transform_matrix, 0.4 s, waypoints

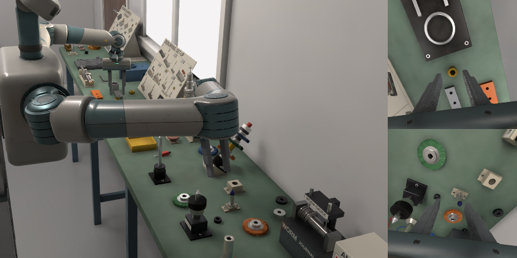R 569 -230 980, 9 -32 -94, 96 28 -1, 56. L 465 717 905, 0 0 -100, -99 17 0, 48. Base. Camera -14 -1385 1730, 35 83 -43, 93 -37 5
right matrix: -0.265 0.960 0.089 0.569 0.904 0.280 -0.323 -0.230 -0.335 -0.006 -0.942 0.980; gripper: 0.056
left matrix: -0.167 -0.986 0.000 0.465 -0.986 0.167 0.002 0.717 -0.002 0.000 -1.000 0.905; gripper: 0.048
base: 0.000 0.000 0.000

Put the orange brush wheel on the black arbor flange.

right matrix: -0.026 1.000 0.008 0.629 0.950 0.027 -0.312 -0.371 -0.312 -0.001 -0.950 0.913; gripper: 0.057
left matrix: -0.167 -0.986 0.000 0.465 -0.986 0.167 0.003 0.717 -0.003 0.001 -1.000 0.905
